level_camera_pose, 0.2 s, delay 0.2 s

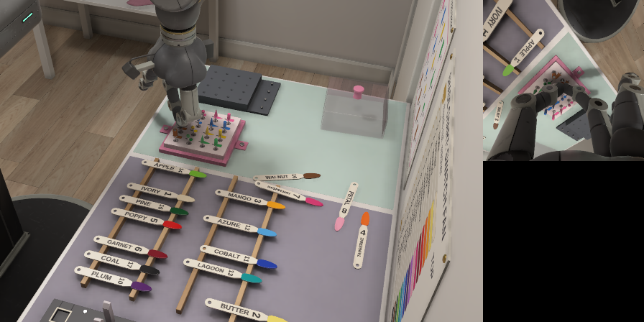R -100 676 856, -4 100 7, -48 -8 88, 0, tips 0 -10 175, 30 111 168, 0 5 177, -30 111 168. Base. Camera 739, 2 68 73, 100 -3 0
R475669464496600507452492588000t500500500i500500500m500500500r500500500 B500500500

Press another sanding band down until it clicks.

Ri500506495m500497498
